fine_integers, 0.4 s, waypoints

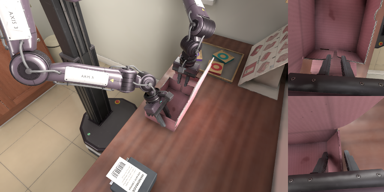R 498 -109 41, 50 -2 -86, -3 -100 0, 41. L 481 104 78, 0 0 -100, -100 2 0, 25. Base. Camera 628 -494 679, -34 54 -77, 86 52 -1
49826,-10868,4086,30209,-480,8163,4075,48088,10372,7774,-21921,22461,-53,2473,0,0,0

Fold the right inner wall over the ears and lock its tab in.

49805,-11546,3389,30228,-500,8136,784,47950,10572,7081,-21937,22458,32,2596,1,7,5
